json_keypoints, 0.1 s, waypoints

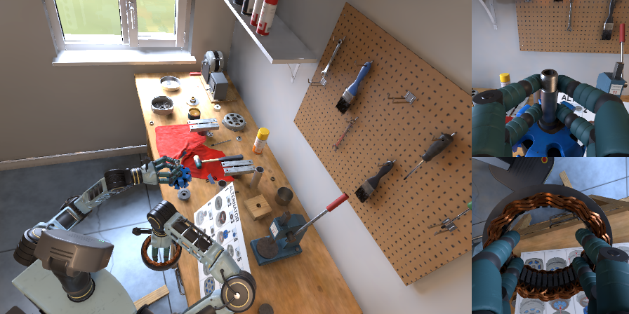R 313 -62 280, 0 0 -100, 82 57 0, 60, tips 17 -41 138, 19 35 138, -19 34 139, -19 -40 138. L 546 63 405, 82 -57 0, -57 -82 0, 8, tips 18 11 130, 19 -13 131, -19 -14 131, -19 12 130. Base. Camera -44 -359 1281, 65 23 -72, 50 -84 19
{"right": {"points": [312.5, -62.3, 399.6, 280.2, -84.5, 279.4, 345.4, -39.0, 279.8], "thumb": [16.9, -40.7, 137.8], "index": [18.6, 35.0, 138.5], "middle": [-18.6, 34.4, 138.7], "ring": [-18.6, -40.3, 138.1]}, "left": {"points": [446.7, 130.9, 405.9, 537.5, 51.2, 405.5, 553.5, 74.4, 405.3], "thumb": [18.1, 11.0, 130.1], "index": [18.6, -13.4, 130.6], "middle": [-18.6, -14.2, 130.8], "ring": [-18.6, 11.8, 130.2]}, "base": [0.0, 0.0, 0.000]}

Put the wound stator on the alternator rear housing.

{"right": {"points": [309.6, -62.4, 403.8, 256.4, -99.6, 283.4, 364.3, -24.2, 284.3], "thumb": [30.7, -93.9, 111.0], "index": [18.6, 104.0, 102.5], "middle": [-18.6, 103.6, 102.7], "ring": [-18.6, -103.5, 101.9]}, "left": {"points": [444.5, 131.0, 410.3, 537.1, 53.9, 410.2, 548.5, 70.3, 410.2], "thumb": [18.6, -11.0, 117.9], "index": [18.6, 22.0, 108.0], "middle": [-18.6, 21.6, 107.9], "ring": [-18.6, -21.0, 108.5]}, "base": [-6.8, 5.4, 0.000]}
